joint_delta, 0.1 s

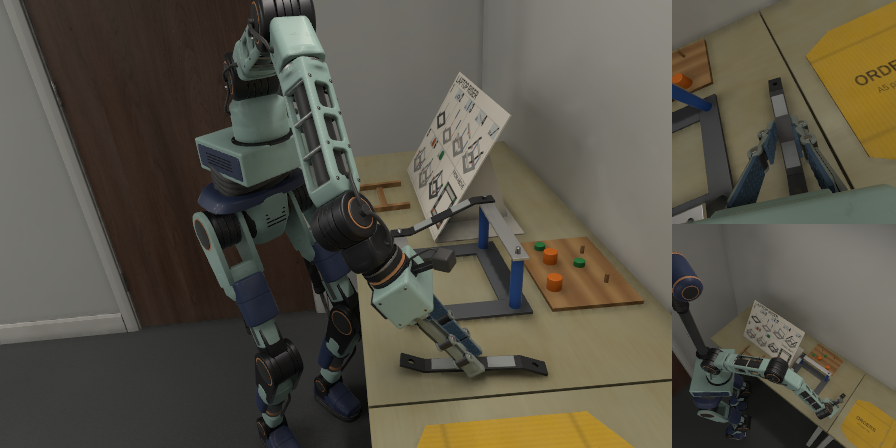R joints 20 64 -5 73 -119 -42 -108, 708 -127 28, 44 38 -81, 64 -76 -1, 25. Torso joints 382. Base. Camera 1054 -613 566, -70 55 -46, 66 75 -11

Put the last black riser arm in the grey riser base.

R499465498519488489513475 T501 B500500500
